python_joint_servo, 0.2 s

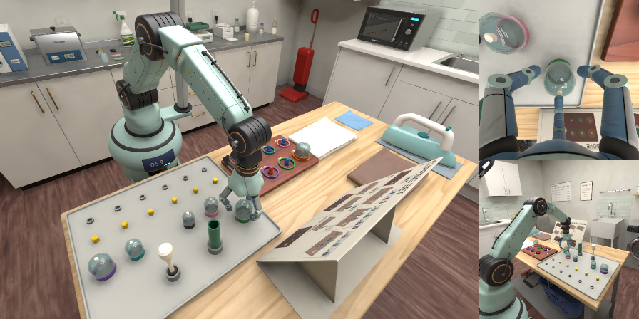R joints -8 33 77 -1 60 -52, 558 76 53, -1 0 -100, 50 87 0, 65, tips 0 -41 147, 35 21 146, -35 20 146. Torso joints 204. Base. Camera 872 -198 588, -60 47 -65, 60 80 4
arm.servo_j([-0.133, 0.573, 1.345, -0.024, 1.050, -0.905])
arm.gripper.move(0.065)
arm.move_thumb(0.000, -0.041, 0.147)
arm.move_index(0.035, 0.021, 0.146)
arm.move_middle(-0.035, 0.020, 0.146)
torso.move(0.204)
base.move(0.000, 0.000, 0.000)

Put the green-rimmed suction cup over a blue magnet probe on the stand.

arm.servo_j([-0.133, 0.579, 1.354, -0.024, 1.033, -0.904])
arm.gripper.move(0.066)
arm.move_middle(-0.036, 0.020, 0.146)
